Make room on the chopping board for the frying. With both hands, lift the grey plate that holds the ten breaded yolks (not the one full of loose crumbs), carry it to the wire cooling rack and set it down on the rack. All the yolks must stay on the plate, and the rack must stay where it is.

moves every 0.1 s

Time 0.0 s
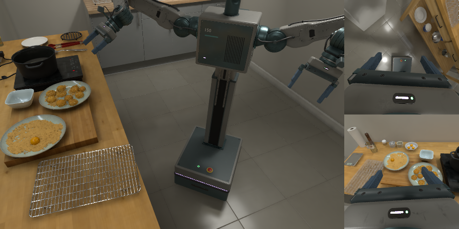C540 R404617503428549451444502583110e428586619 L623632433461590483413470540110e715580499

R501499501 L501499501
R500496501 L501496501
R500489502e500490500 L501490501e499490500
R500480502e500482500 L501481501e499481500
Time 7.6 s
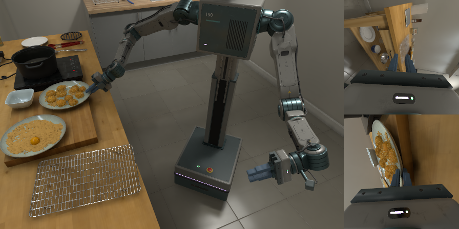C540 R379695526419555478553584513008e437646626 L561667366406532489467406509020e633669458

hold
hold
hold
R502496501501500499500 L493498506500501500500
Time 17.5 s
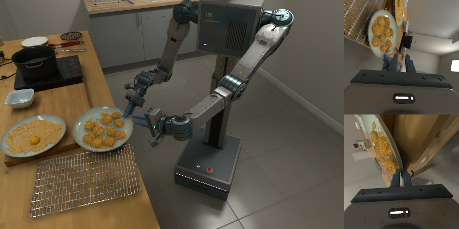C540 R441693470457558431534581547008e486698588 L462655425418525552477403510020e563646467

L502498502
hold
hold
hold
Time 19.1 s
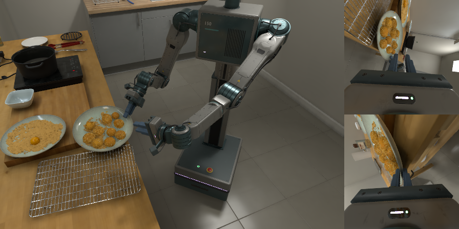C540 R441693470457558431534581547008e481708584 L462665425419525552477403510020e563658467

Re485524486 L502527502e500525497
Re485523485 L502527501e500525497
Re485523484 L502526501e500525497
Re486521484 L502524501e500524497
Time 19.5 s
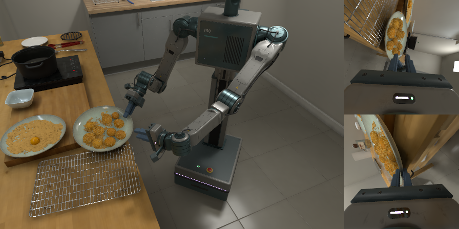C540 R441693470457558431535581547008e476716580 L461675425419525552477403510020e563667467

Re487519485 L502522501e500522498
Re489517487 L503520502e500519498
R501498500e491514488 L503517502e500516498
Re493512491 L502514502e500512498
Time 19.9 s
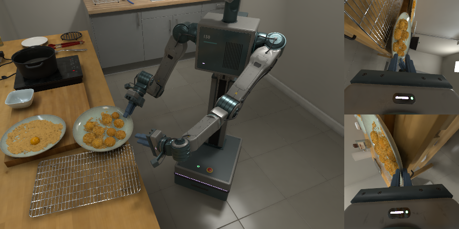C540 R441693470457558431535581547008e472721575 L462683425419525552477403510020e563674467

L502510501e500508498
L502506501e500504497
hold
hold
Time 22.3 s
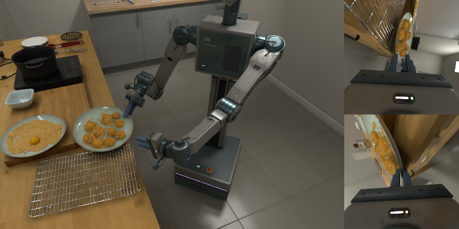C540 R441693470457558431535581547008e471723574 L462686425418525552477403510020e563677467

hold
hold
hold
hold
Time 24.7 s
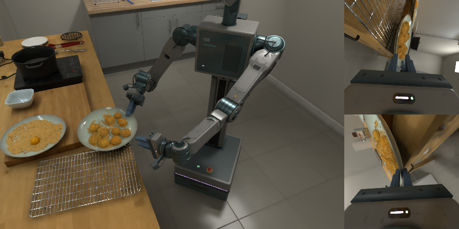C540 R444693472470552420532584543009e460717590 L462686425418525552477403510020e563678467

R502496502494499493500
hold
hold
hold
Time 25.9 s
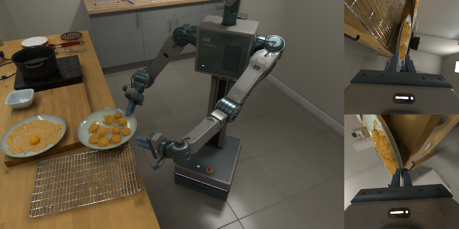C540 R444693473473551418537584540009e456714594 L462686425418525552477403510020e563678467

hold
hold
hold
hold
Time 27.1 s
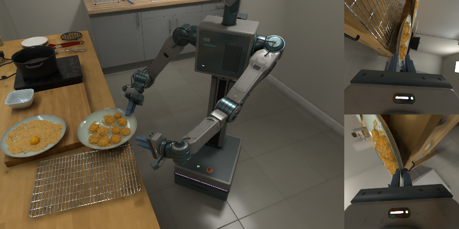C540 R444693473473551418537584540009e456714594 L462686425418525552477403510020e563678467

hold
hold
hold
hold
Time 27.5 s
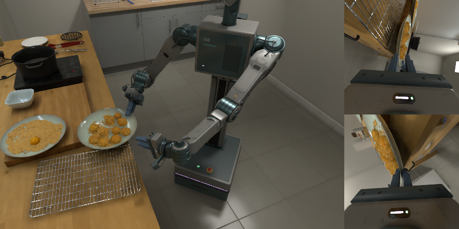C540 R444693473473551418537584540009e456714594 L462686425418525552477403510020e563678467

hold
hold
hold
hold
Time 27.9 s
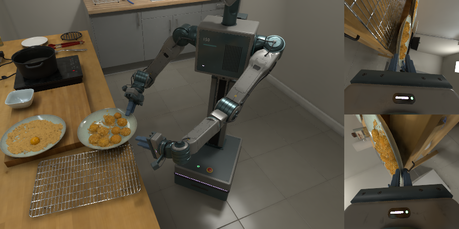C540 R444693473473551418537584540009e456714594 L462686425418525552477403510020e563678467

hold
hold
hold
hold
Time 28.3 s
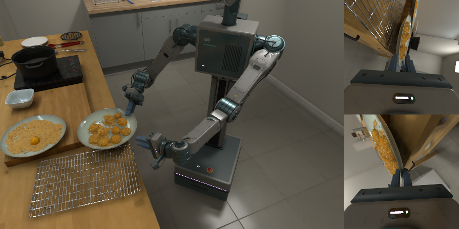C540 R444693473473551418537584540009e456714594 L462686425418525552477403510020e563678467

hold
hold
hold
hold
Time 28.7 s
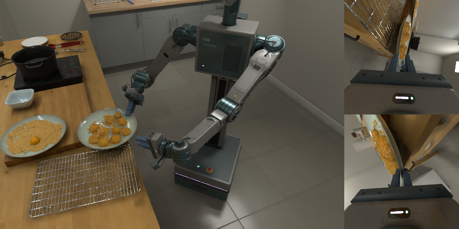C540 R444693473473551418537584540009e456714594 L462686425418525552477403510020e563678467

hold
hold
hold
hold
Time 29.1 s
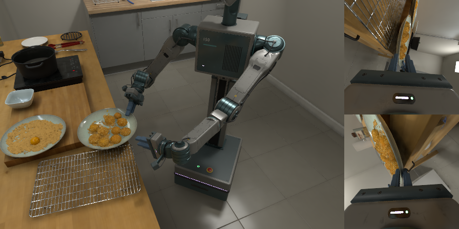C540 R444693473473551418537584540009e456714594 L462686425418525552477403510020e563678467

hold
hold
hold
hold
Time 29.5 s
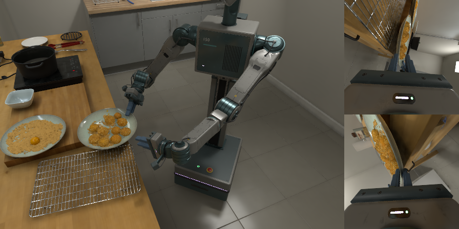C540 R444693473473551418537584540009e456714594 L462686425418525552477403510020e563678467

hold
hold
hold
hold
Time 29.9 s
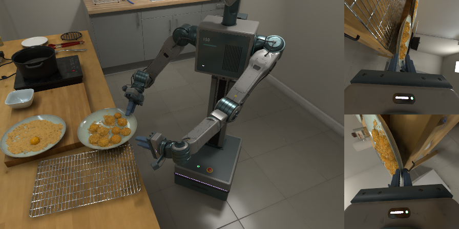C540 R444693473474551418537584540009e456714594 L462686425418525552477403510020e563678467

hold
hold
hold
hold
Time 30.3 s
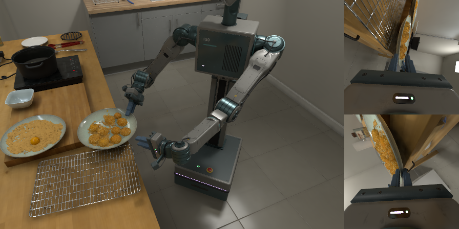C540 R444693473474551418537584540009e456714594 L462686425418525552477403510020e563678467

hold
hold
hold
hold
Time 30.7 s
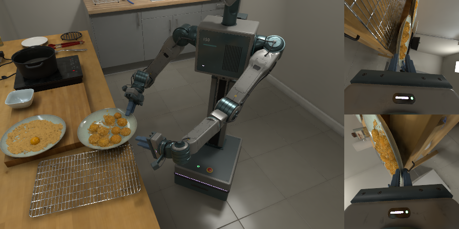C540 R444693473474551418537584540009e456714594 L462686425418525552477403510020e563678467

L499501504501501501507
L496505507501501503500
L491509512502502504500
L487511515502502505500
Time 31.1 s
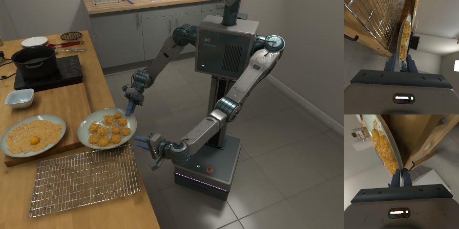C540 R444693473473551418537584540009e456714594 L460688426419523553479403509027e563677467

L483511518503502505500
L481510519503502505500
L480508520
R502497501498500500500 L480506518501501503500
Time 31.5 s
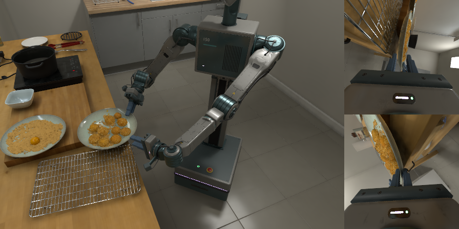C540 R444693473474551418537584540009e456714594 L454692431419517556484401506027e560673468

L484504516
L489501512
L494500509
hold
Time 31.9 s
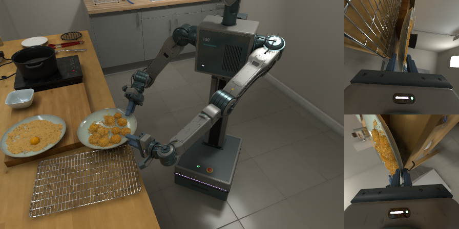C540 R444693473474550418537584539009e456714594 L448693435419515556485401506027e557666467

hold
L503497502500499500473
hold
hold
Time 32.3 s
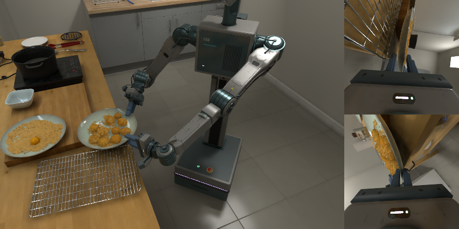C540 R444693473474550418537584539009e456714594 L448693435419515556485401506019e556666467

L504497503500500500500
hold
hold
hold
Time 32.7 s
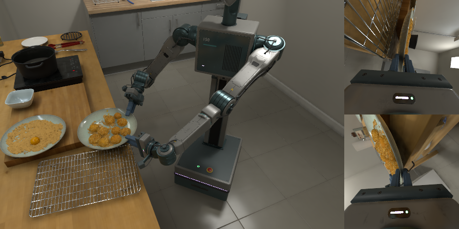C540 R444693473474551418537584540009e456714594 L448693435419516556484401506015e557667468

R503494501 L504495502
R504492501 L505492502500500500500
R505490500 L506489501
R505487500 L507486501499500500500
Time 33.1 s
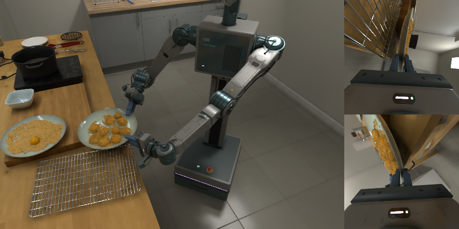C540 R444692473474551418537584540009e456714593 L448693435419517556483402506015e557669468

R508483499 L509481500
R510479498 L511478499
R509482498 L510481499
hold
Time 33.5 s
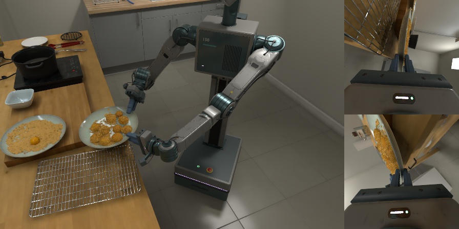C540 R446688472474551418539583539009e457715589 L450688434419519556482402507015e558673470

L505491501
hold
R502496502499500503500 L503494503
hold
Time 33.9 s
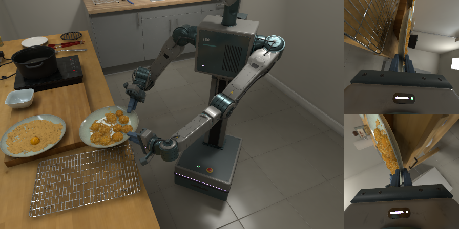C540 R447687471474550417539583539009e457715588 L451687434419519556482402507015e558673470

L504495503500501503500
hold
hold
L503496503500500503500
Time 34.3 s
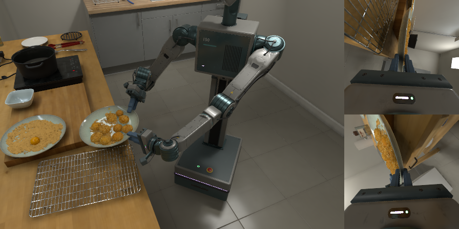C540 R447687471474550417538584539009e457715588 L451687434419519556482402507016e558673470

R501497502
hold
L503495502
hold
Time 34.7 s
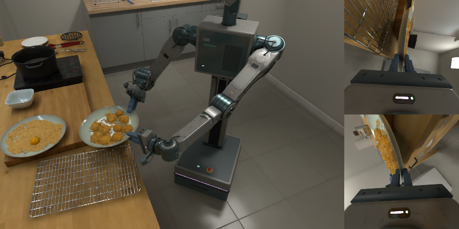C540 R447687472474550417538584539009e457715588 L451687434419518556483402507016e558674470

hold
R502496501500500503500
hold
hold
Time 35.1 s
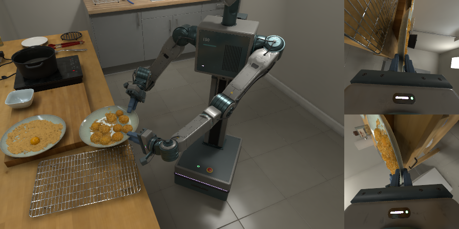C540 R447687471474550417538584539009e457715587 L451687434419518556483402507016e558674470

hold
R502496502
hold
hold
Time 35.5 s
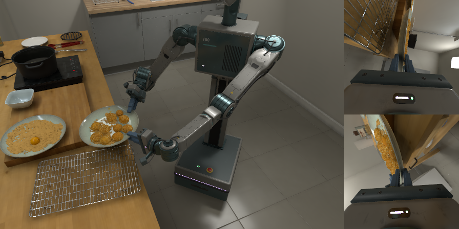C540 R447687471474550418538584539009e458715587 L451687434419518556483402507016e558674470

hold
hold
hold
R502496501
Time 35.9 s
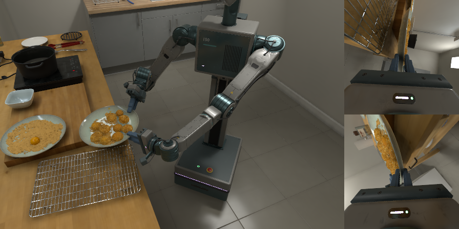C540 R447687471474550418538584539009e458715587 L451687434419518556483402507016e558674470

R501494498500499502500 L503493499500499502500
R499491494500497502500 L503491495500497502500
R495489485499494502500 L504489487500494502500
R492490478499491503500 L505490481500491502500
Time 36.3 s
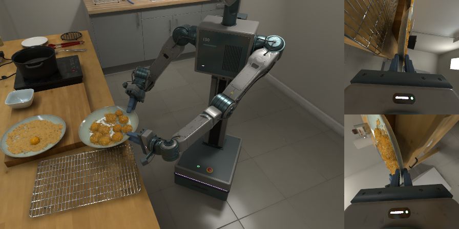C540 R446686469476551417537584541010e456715585 L451686432418518554483402506016e558674470

R489491471499488503500 L505491475500488502500
R486493466499485502500 L506493472500486502500
R484494463499484502500 L505494470500484503500
R483494462499483502500 L505495470500483503500
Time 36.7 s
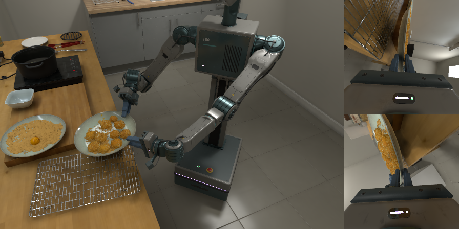C540 R442685459488551415530584546010e452712578 L452685423411518541482402504016e561677470

R483495461499483502500 L504495471500483503500
R482495461499483503500 L503495471500483503500
R482495460498483503500 L502495471500483502500
R482495459498483502500 L501495471500483502500
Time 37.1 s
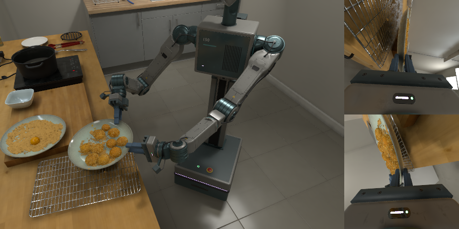C540 R435684447504551414521583551010e450709565 L452685413404518524482402500016e562681471

R482495458498483502500 L501496472500483502500
R481496457499483502500 L500496472500483502500
R481498456499483502500 L499498472500483502500
R482500456498483502500 L498500472499484502500
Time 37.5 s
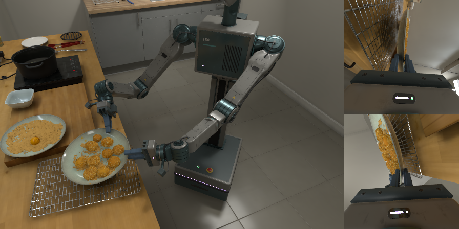C540 R429685433521552417512583554010e450703549 L452685403402518505482402496016e563682471

R485505459498485502500 L498505474499486502500
R488509464498488502500 L498509477499488502500
R492513472498491502500 L499513483499491502500
R495515481498494502500 L500516489499493502500
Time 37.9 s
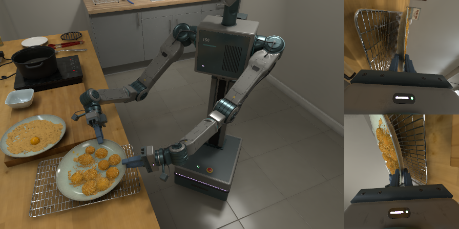C540 R423688421532552421503583555011e451696535 L450689394402518491483402493016e562680470

R498515489498496502500 L500515495
R500512495 L501512499
R502509499 L501508502
R503507501 L502506503
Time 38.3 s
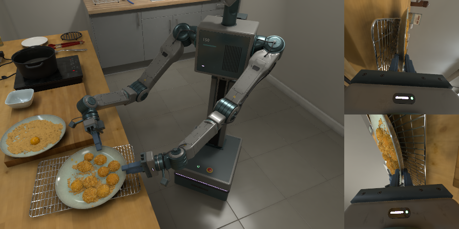C540 R422693417535552422501583555011e452695532 L450694392402517488484402492016e563679469

R503506502 L502506504
R503506501 L502506504
R503505501 L502505504
R503504501 L502504504
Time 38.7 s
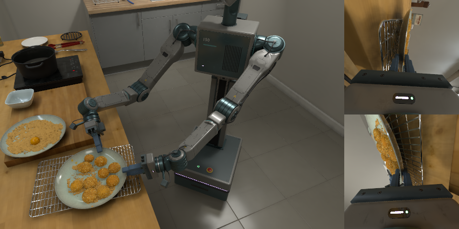C540 R422696417534551421501584555009e452696532 L450697392402517487484402493015e563678469

R503502502
hold
hold
hold
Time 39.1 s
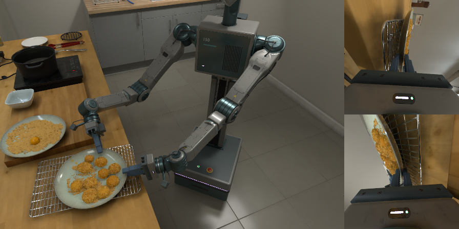C540 R422697417534551421500584555009e452696532 L450698392402517487484402493014e563678468

hold
hold
hold
hold
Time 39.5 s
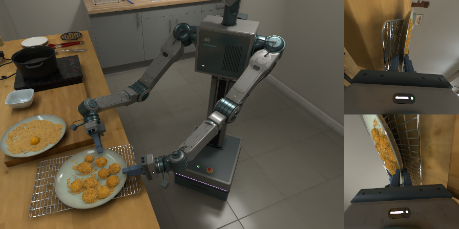C540 R422697417534552421500584555009e452696532 L450698392402517487484402493014e563678468

hold
hold
hold
hold
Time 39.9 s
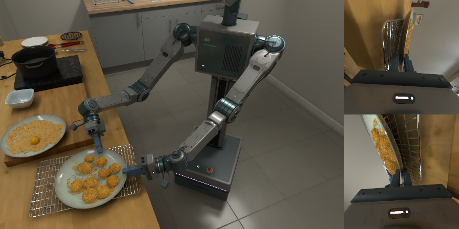C540 R422697417534552421500584555009e452696532 L450698392402517487484402493014e563678468

hold
hold
hold
hold
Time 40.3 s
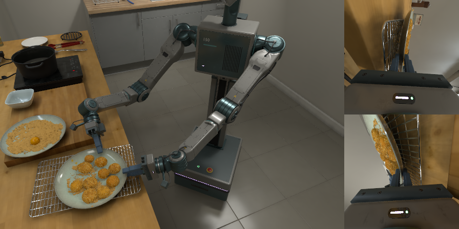C540 R422697417534552421500584555009e452696532 L450698392402517487484402493014e563678468

hold
R503499501499500498510 L501498504500501499510
L501498504500501499507
hold
